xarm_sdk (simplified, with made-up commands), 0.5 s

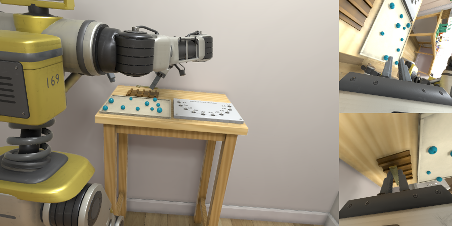R 576 -176 42, -1 45 -89, -100 -4 -1, 16. L 437 -26 96, -51 -56 -65, -65 -25 72, 17. Base. Camera -505 -369 358, 92 9 -38, 13 -99 9
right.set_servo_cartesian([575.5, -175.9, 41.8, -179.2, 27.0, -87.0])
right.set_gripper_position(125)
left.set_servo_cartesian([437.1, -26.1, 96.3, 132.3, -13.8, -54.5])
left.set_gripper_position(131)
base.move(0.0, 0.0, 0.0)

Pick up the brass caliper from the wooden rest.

right.set_servo_cartesian([527.0, -172.7, 60.6, -161.1, 27.4, -72.0])
right.set_gripper_position(75)
left.set_servo_cartesian([437.0, -26.1, 96.4, 132.3, -13.8, -54.5])
base.move(-0.1, 0.0, 0.0)
